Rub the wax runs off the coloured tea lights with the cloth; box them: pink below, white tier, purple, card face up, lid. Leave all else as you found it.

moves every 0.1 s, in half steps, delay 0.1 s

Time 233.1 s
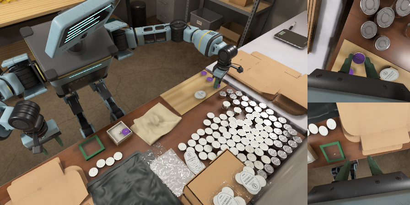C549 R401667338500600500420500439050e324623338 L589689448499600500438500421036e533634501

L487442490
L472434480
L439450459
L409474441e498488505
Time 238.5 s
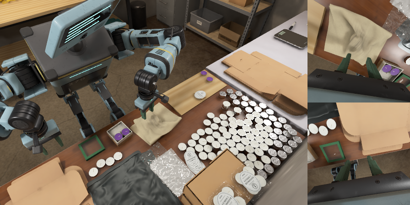C549 R401667338500600500420500439050e324623338 L494677390500600499441499420046e524620457

L600500581502496499500e528506601
L600500581
L599500582500498500500
L599500582500498500500
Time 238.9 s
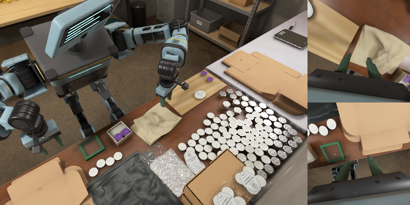C549 R401667338500600500420500439050e324623338 L516677408500600499442499419046e531623480

L600500581502496499500e502516584
L600500581e497514578
L600500579502498499500e494518572
L599500582e492518562
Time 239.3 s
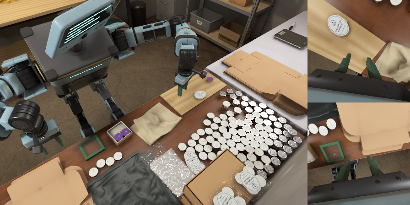C549 R401667338500600500420500439050e324623338 L538677426499600500444499417046e532628500

L599500582500496500500e491516554
L598500580
L600500579501498497500
L594502577501498497500
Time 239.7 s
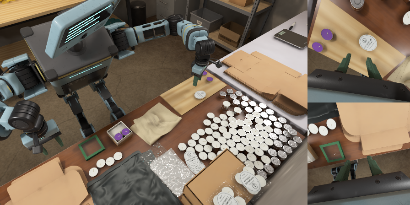C549 R401667338500600500420500439050e324623338 L560677444499600499445499416046e530632513

L587504569
L570512555502498499500
L552520541
L533528525
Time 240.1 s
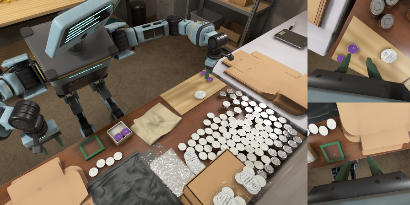C549 R401667338500600500420500439050e324623338 L577679458499600500446500416046e529634517

L520530515
L509520507
hold
hold
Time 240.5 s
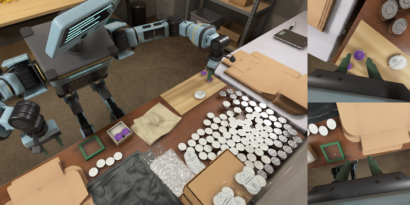C549 R401667338500600500420500439050e324623338 L581684461500600500446500416046e529636517

hold
hold
L500512500
L500524500e500500504
L498526501e500500504
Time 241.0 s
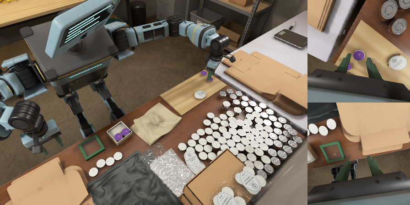C549 R401667338500600500420500439050e324623338 L581685461500600500446500416046e529636517

L499520498e501502502
L500512500e501502502
L500502500
hold
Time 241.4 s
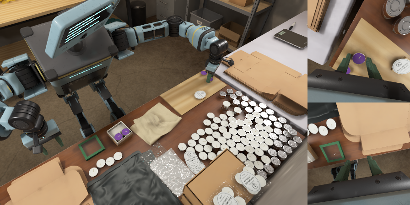C549 R401667338500600500420500439050e324623338 L581690461500600500446500416046e529636517

L500500500498500501495
hold
L500500500500500500495
L500500500500500500495
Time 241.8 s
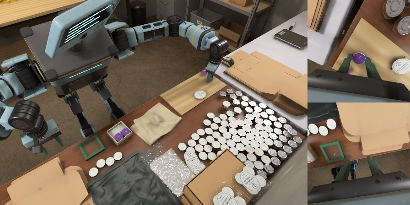C549 R401667338500600500420500439050e324623338 L581690461500600500446499416041e529636518

L499500498500500500495
L500500500
L500500500500500500495
hold
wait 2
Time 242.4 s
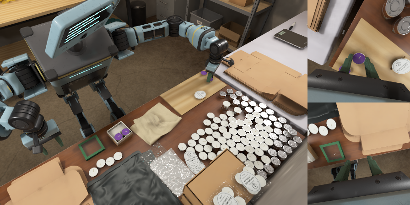C549 R401667338500600500420500439050e324623338 L581690461500600500446499416036e529636518

L500478500
L497456499
L484438487
L466436476
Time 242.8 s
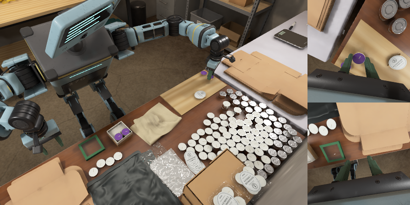C549 R401667338500600500420500439050e324623338 L580683461500600499447499415036e529635518

L436452453
L408476433e499488494
L393492424e503484486
L390498423
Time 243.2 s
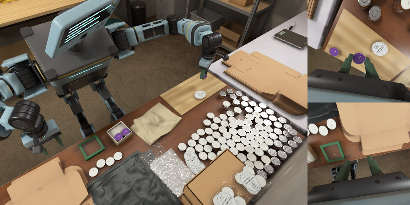C549 R401667338500600500420500439050e324623338 L564674449500600500447500415036e529632517

L388500422
L388502422
L390502421e510478441
L390502421e508474433
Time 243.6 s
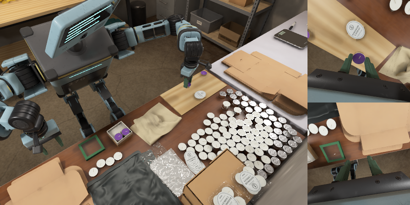C549 R401667338500600500420500439050e324623338 L540674432500600500447500415036e531630509

L390500421e506476423
L388502422e501474412
L387502420e495472404
L388500422e489474398
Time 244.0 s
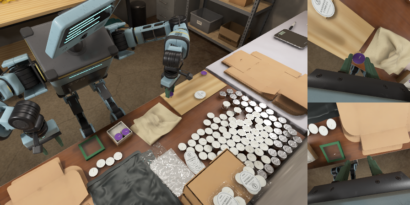C549 R401667338500600500420500439050e324623338 L515674415500600500447500415036e532624492

L388500422e482480392
L390502421e472480390
L390502421e460478387
L390500423e452484390
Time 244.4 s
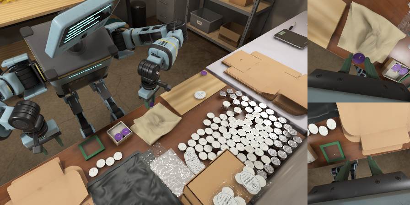C549 R401667338500600500420500439050e324623338 L491675398500600500447500415036e528618469

L390498423e445490393
L395502428e437490401
L411508440
L432512453
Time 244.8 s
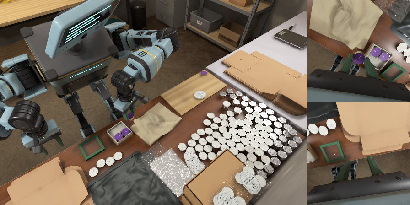C549 R401667338500600500420500439050e324623338 L468675382500600501447501415036e516615445

L455520467
L472526481
L488518492
L497506497
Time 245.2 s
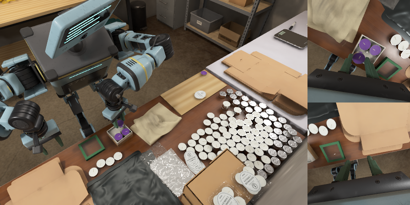C549 R401667338500600500420500439050e324623338 L459679376500600500447500415036e508617434

hold
hold
L500510500
L500518500
L501520502
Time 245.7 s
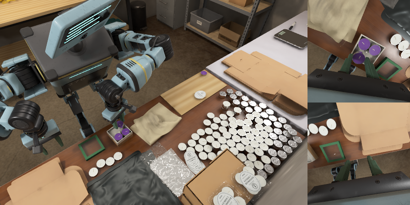C549 R401667338500600500420500439050e324623338 L459680375500600500447500415036e508618434

L503516501
L502510499
L500504500500500500510
L500500500500500500507
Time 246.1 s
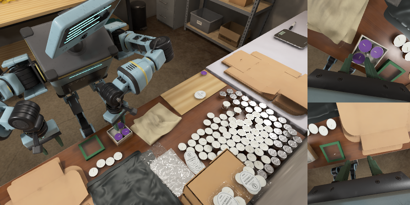C549 R401667338500600500420500439050e324623338 L459684375500600500447500415036e508620434

hold
hold
hold
hold
L501482502
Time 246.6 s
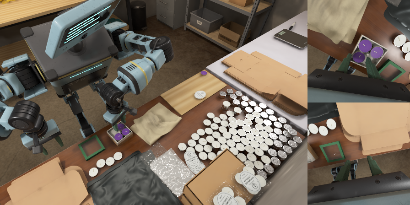C549 R401667338500600500420500439050e324623338 L459684375500600500447500415043e508620434

L508466508500500500503e504476514
L533468527e524478535
L561482550500498500500e546486561
L582492569
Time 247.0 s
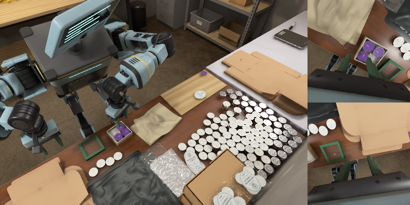C549 R401667337500600500420500439050e324623338 L464678380500600500447500415046e510617437

L594496581500498500500
L600500585500496500500
L603500586e550510616
L604500588502498499500e541514620
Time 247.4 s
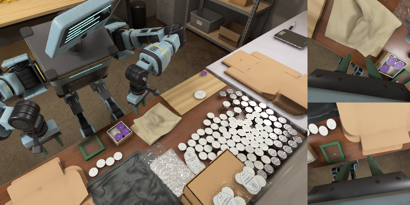C549 R401667338500600500420500439050e324623338 L485678398499600499449499414046e525618459

L602500589502498499500e530518620
L604500588502496499500
L604500588
L604500588502498499500
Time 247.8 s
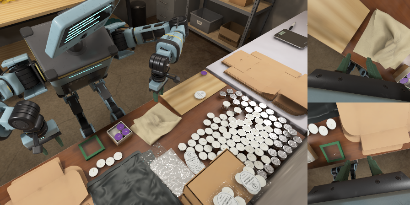C549 R401667338500600500420500439050e324623338 L507677417499600499451499413046e532622487

L604500588502498499500
L604500588502496499500e486526598
L604500588
L603500586502498499500
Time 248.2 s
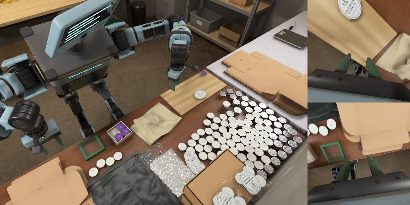C549 R401667338500600500420500439050e324623338 L529677436499600499452499412046e531630511

L604500588502496499500
L604500590
L604500588501498497500
L599500583501498497500
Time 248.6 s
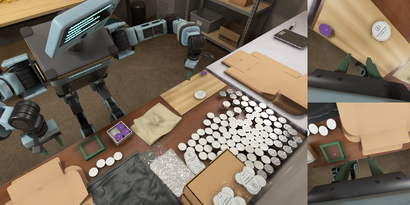C549 R401667338500600500420500439050e324623338 L552678456499600499454499411046e526636526

L592504578502496499500
L578512564
L560520548
L537528530
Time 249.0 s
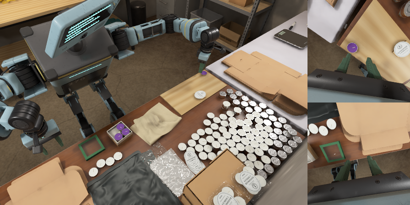C549 R401667338500600500420500439050e324623338 L570679472499600500456499410046e524639531

L522532516
L511520506
L503506501
L500500500
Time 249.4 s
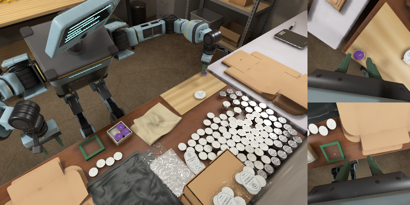C549 R401667338500600500420500439050e324623338 L574685475499600500456500410046e523639531

hold
L500502500
L500512500
L501522497
L501524497
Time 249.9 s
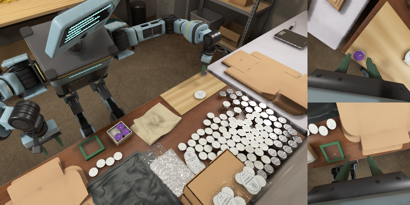C549 R401667338500600500420500439050e324623338 L574686475500600500456500410046e523640531

L500518500
L500510500
hold
hold
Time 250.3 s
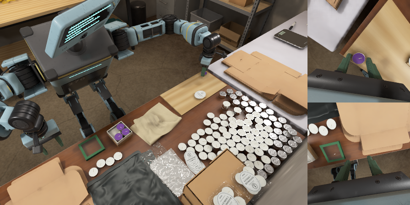C549 R401667338500600500420500439050e324623338 L574690475500600500456500410046e523640532

L500500500500500500495
hold
L500500500500500500495
hold
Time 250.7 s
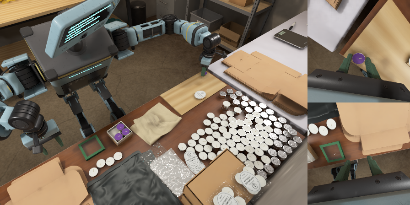C549 R401667338500600500420500439050e324623338 L574690475500600500456500410037e523640531

L500500500500500500495
hold
L500500500500500500495
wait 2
L500478500
L497456499
L486440488
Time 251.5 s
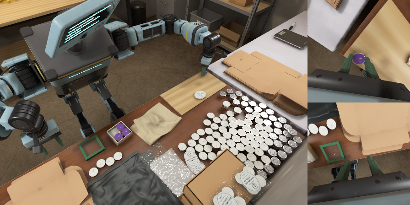C549 R401667338500600500420500439050e324623338 L574688475500600500456500410036e523640531

L468434472
L440452447
L415476425
L404492415
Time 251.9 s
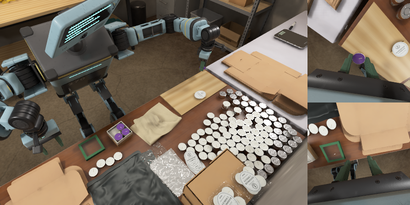C549 R401667338500600500420500439050e324623338 L567676468500600500456500410036e524638530

Re501500502 L399498413e514482468
L398500411e517476458
L398500411498500501500e520476446
L398502411e521476437
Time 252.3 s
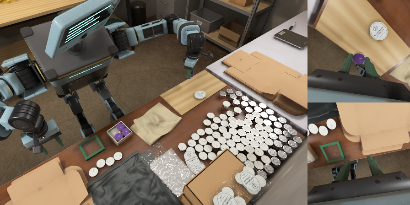C549 R401667338500600500420500439050e324623338 L545674450500600500456501410036e527635522

L398502411e519470424
L396502410
L396502410
L398502411
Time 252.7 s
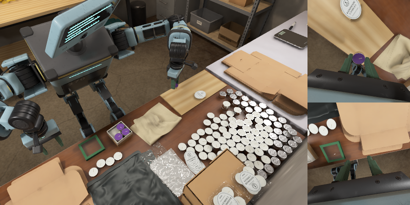C549 R401666338500600500420500439050e324623338 L523674430501600500456501410036e532628506

L398500411e497468388
L396500412e489470383
L396500412e479474381
L396502412e466476377
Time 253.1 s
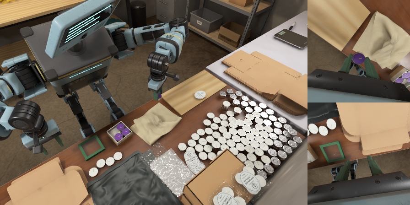C549 R401667338500600500420500439050e324623338 L501674411501600501456501410036e531622481

L398500409
L398500411
L399500413e438490387
L399502413e431492395
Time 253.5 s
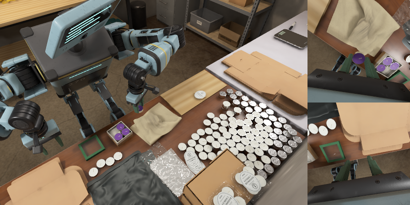C549 R401667338500600500420500439050e324623338 L478674392500600501456501410036e522618454

L403502418e426496405
L420508430e433500425
L439512444
L459520461
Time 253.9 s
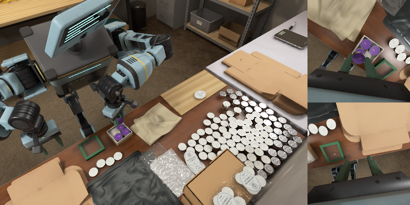C549 R401667337500600500420500439050e324623338 L458675374500600501456501410036e506617433

L474526476
L489518490
hold
hold
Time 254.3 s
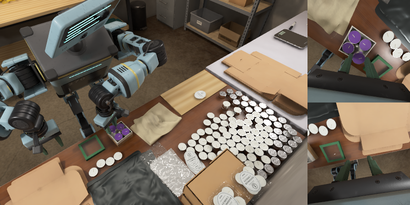C549 R401667338500600500420500439050e324623338 L451680368500600500456500410036e500620427

L503510501
L503518503
L503520501
L502518499
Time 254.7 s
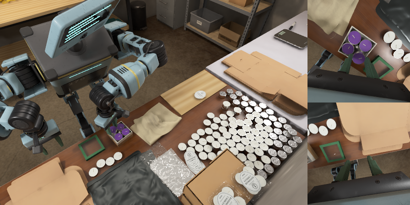C549 R401667338500600500420500439050e324623338 L451681369500600500456500410036e501621427

hold
L500502500500500500510
L500500500498500501507
hold
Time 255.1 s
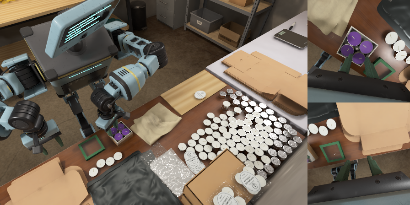C549 R401667338500600500420500439050e324623338 L452684369500600500456500410037e501622427

hold
hold
hold
L501482502
L509466507500502500539
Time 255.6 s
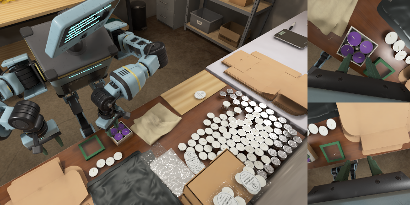C549 R401667338500600500420500439050e324623338 L452684369500600499456499410043e502622427

L540468522502506499500
L572482541503508501500e551486552
L597492554501512502500
L612498563500514500500
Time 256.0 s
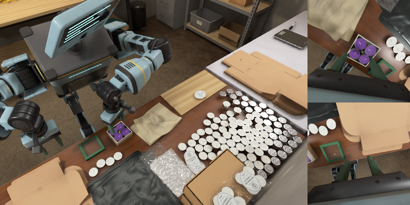C549 R401667337500600500420500439050e324623338 L460678373500600500453500412075e508619433

L618502567500516500500
L620500566500516500500e562508604
L620500566502516499500
L619498568501516497500
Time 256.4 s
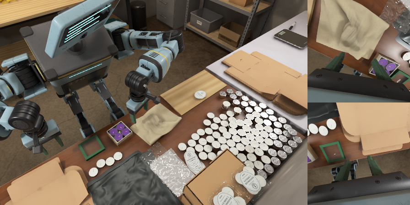C549 R401667338500600500420500439050e324623338 L486678388499600499442499418082e524621455

L619500568502514499500
L620500566500514500500e525514598
L620500566500516500500e517512589
L618500567502516499500e511516580
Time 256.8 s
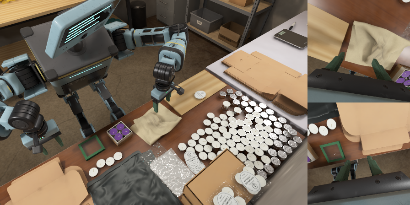C549 R401667338500600500420500439050e324623338 L512678403499600499433499426082e531625477

L619502568502516499500e506516574
L619500568499516498500e503516566
L616500566499514498500e500514555
L607506561502514499500e499510538
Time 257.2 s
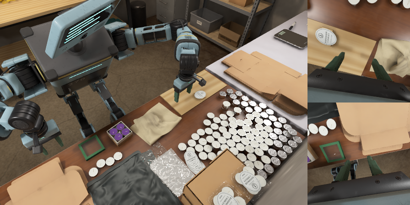C549 R401667338500600500420500439050e324623338 L538678418499600499424499434082e533629494

L586514548502510499500
L563522536501506497500
L541530524501504497500
L523532512
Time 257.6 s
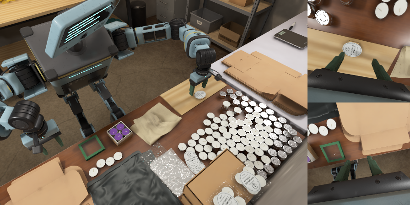C549 R401667338500600500420500439050e324623338 L558681429499600500420500440082e533632501

L511522504500500500500
hold
L500500500
hold
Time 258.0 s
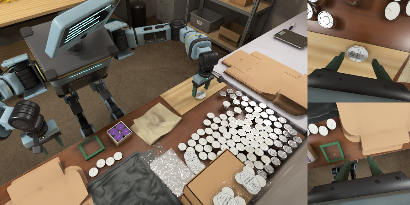C549 R401667338500600500420500439050e324623338 L561685431500600500419500441082e533633502

L500502500
L503512501
L504522500500498500500
L504524500
L503520501500498500500
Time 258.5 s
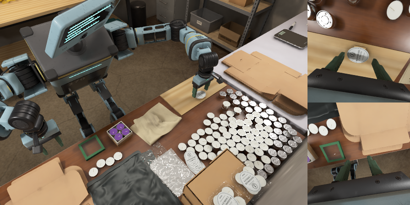C549 R401667338500600500420500439050e324623338 L561688431500600500420500441082e533634502

hold
hold
L500500500
L500500500500500500497
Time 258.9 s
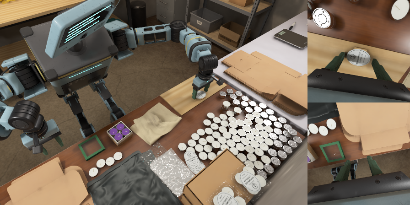C549 R401667338500600500420500439050e324623338 L562690431500600500420500440082e533635502

L500500500500500500496
L500500500500500500497
hold
L500500500500500500497
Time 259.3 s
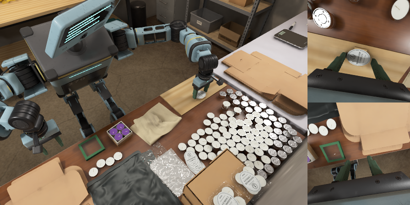C549 R401667338500600500420500439050e324623338 L562690431500600500420500440076e533635502

hold
L500500500500500500497
hold
L500500500500500500497
